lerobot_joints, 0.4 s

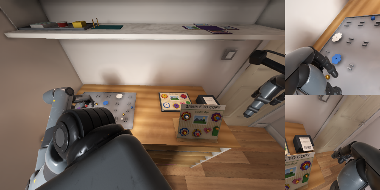R joints 95 50 -57 102 -108 96 -111, 505 13 390, 0 0 -100, 100 0 0, 96, tips 17 -13 122, 29 106 123, 6 107 125, -18 107 121. L joints -44 7 74 121 68 -80 -34, 43 628 91, 0 0 -100, -89 -45 0, 9, tips 17 -28 124, 25 -65 125, 6 -44 75, -13 -40 67. Torso joints 686. Base. Head 54 44. Camera 98 66 624, 42 58 -70, 81 -59 0
{"right_j1.pos": 95.3, "right_j2.pos": 49.9, "right_j3.pos": -56.9, "right_j4.pos": 101.8, "right_j5.pos": -107.7, "right_j6.pos": 96.0, "right_j7.pos": -110.9, "right_grip.pos": 100, "right_thumb_x.pos": 16.8, "right_thumb_y.pos": -12.7, "right_thumb_z.pos": 121.9, "right_index_x.pos": 29.1, "right_index_y.pos": 106.0, "right_index_z.pos": 123.5, "right_middle_x.pos": 5.6, "right_middle_y.pos": 107.0, "right_middle_z.pos": 124.6, "right_ring_x.pos": -18.0, "right_ring_y.pos": 106.8, "right_ring_z.pos": 121.1, "left_j1.pos": -43.9, "left_j2.pos": 6.9, "left_j3.pos": 73.8, "left_j4.pos": 121.2, "left_j5.pos": 68.1, "left_j6.pos": -80.2, "left_j7.pos": -33.9, "left_grip.pos": 10, "left_thumb_x.pos": 16.7, "left_thumb_y.pos": -28.5, "left_thumb_z.pos": 124.0, "left_index_x.pos": 25.1, "left_index_y.pos": -64.5, "left_index_z.pos": 125.2, "left_middle_x.pos": 5.6, "left_middle_y.pos": -44.0, "left_middle_z.pos": 74.7, "left_ring_x.pos": -13.1, "left_ring_y.pos": -40.2, "left_ring_z.pos": 66.8, "t1.pos": 685.8, "forward.pos": 0.0, "left.pos": 0.0, "turn_left.pos": 0.0, "pan.pos": 53.9, "tilt.pos": 44.4}

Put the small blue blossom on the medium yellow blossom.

{"right_j1.pos": 95.4, "right_j2.pos": 49.8, "right_j3.pos": -56.9, "right_j4.pos": 101.8, "right_j5.pos": -107.7, "right_j6.pos": 96.0, "right_j7.pos": -110.8, "right_grip.pos": 100, "right_thumb_x.pos": 16.8, "right_thumb_y.pos": -12.7, "right_thumb_z.pos": 121.9, "right_index_x.pos": 29.1, "right_index_y.pos": 105.9, "right_index_z.pos": 123.5, "right_middle_x.pos": 5.6, "right_middle_y.pos": 107.0, "right_middle_z.pos": 124.6, "right_ring_x.pos": -18.0, "right_ring_y.pos": 106.8, "right_ring_z.pos": 121.1, "left_j1.pos": -47.9, "left_j2.pos": 8.5, "left_j3.pos": 80.6, "left_j4.pos": 108.2, "left_j5.pos": 75.7, "left_j6.pos": -79.8, "left_j7.pos": -44.5, "left_grip.pos": 10, "left_thumb_x.pos": 16.3, "left_thumb_y.pos": -27.7, "left_thumb_z.pos": 123.5, "left_index_x.pos": 25.2, "left_index_y.pos": -64.4, "left_index_z.pos": 125.2, "left_middle_x.pos": 5.6, "left_middle_y.pos": -44.0, "left_middle_z.pos": 74.9, "left_ring_x.pos": -13.3, "left_ring_y.pos": -40.2, "left_ring_z.pos": 66.9, "t1.pos": 685.8, "forward.pos": 0.0, "left.pos": 0.0, "turn_left.pos": 0.0, "pan.pos": 53.9, "tilt.pos": 44.4}
